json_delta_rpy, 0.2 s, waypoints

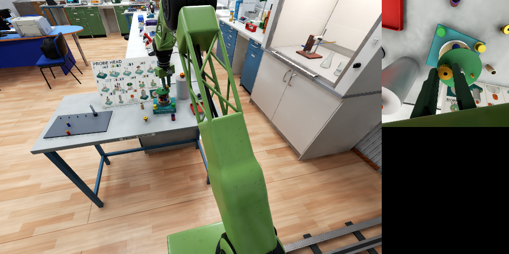R 941 120 157, 0 0 -100, -50 87 0, 24. Base. Camera 20 176 679, 71 -16 -69, -22 -97 0

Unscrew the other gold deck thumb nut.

{"arm": {"rotation": {"roll": 0.0, "pitch": 0.0, "yaw": 11.5}, "grip": 0.12}, "base": {"forward": 0.0, "left": 0.1, "turn_left": 0.0}}
